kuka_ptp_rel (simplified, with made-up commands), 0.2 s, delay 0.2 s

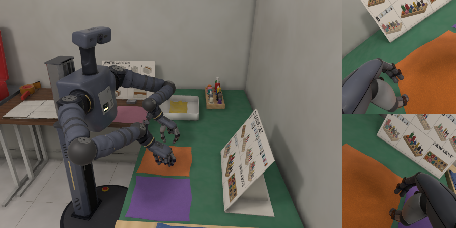R joints 88 55 -106 131 -141 63 -94, 461 -143 54, 1 11 -99, 99 13 3, 33, tips 15 23 124, 24 70 125, 7 71 125, -10 40 66, -22 39 59. L joints 67 32 -86 131 31 -99 101, 433 56 53, 4 -10 -99, -99 -13 -3, 34, tips 15 -22 124, 24 -71 125, 6 -71 126, -10 -40 66, -22 -39 59. Torso joints 606. Base. Camera 764 -1159 842, -23 86 -45, 97 25 -1

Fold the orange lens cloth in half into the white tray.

R: PTP_REL {A1 -1.73, A2 -0.30, A3 -0.63, A4 -0.88, A5 -2.36, A6 -0.78, A7 0.78}
L: PTP_REL {A1 -0.38, A2 0.06, A3 -2.31, A4 -0.72, A5 -2.15, A6 1.58, A7 1.26}
L: GRIP(33.9)
